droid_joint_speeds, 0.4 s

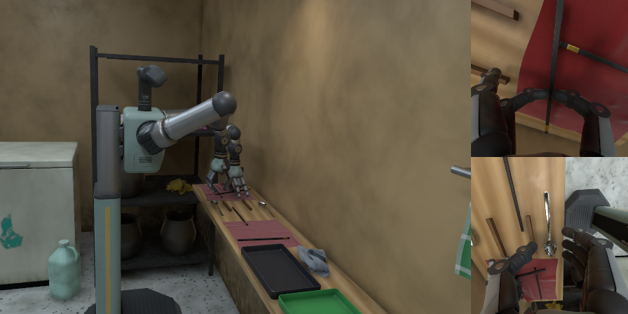R joints 128 35 -122 133 -63 17 3, 389 -154 113, -1 0 -100, -100 -2 1, 40, tips 0 -29 145, 23 28 147, 0 28 147, -23 28 147. L joints 97 17 -105 95 -72 5 94, 522 21 26, 3 -9 -100, -27 96 -9, 2, tips 0 12 128, 23 -82 143, 0 -8 130, -23 -92 138. Torso joints 705. Base. Camera -91 -1903 691, 29 93 -23, 96 -29 6

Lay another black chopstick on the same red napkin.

[0.00, 0.00, 0.00, 0.00, 0.00, 0.00, 0.00, 0.68, 0.000, 0.000, 0.000, 0.000, 0.000, 0.000, 0.000, 0.000, 0.000, 0.000, 0.000, 0.000, 0.04, 0.03, -0.01, 0.04, -0.02, 0.04, -0.18, 1.00, 0.000, 0.000, 0.000, 0.000, 0.000, 0.000, 0.000, 0.000, 0.000, 0.000, 0.000, 0.000, 0.000, 0.000, 0.000, 0.000]
